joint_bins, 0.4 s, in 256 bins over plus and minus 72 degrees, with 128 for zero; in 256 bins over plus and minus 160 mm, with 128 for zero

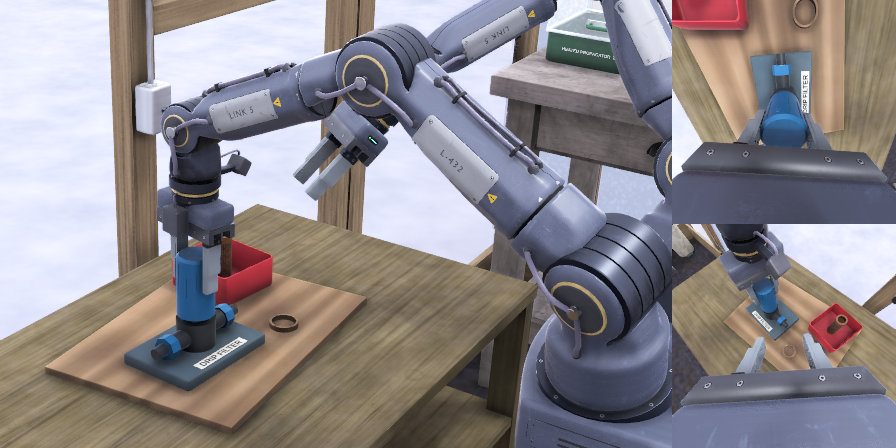R joints 2 39 31 100 132 -20 6, 553 26 246, 46 50 -73, 74 -67 0, 54. L joints -12 60 -20 56 -3 66 80, 635 187 136, 0 0 -100, -97 22 0, 53. Torso joints 538. Base. Camera -222 1300 837, 45 -79 -40, -86 -51 4

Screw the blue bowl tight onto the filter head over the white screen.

128 128 128 128 128 128 128 126 135 127 144 127 113 130 51 109 128 128 128 128
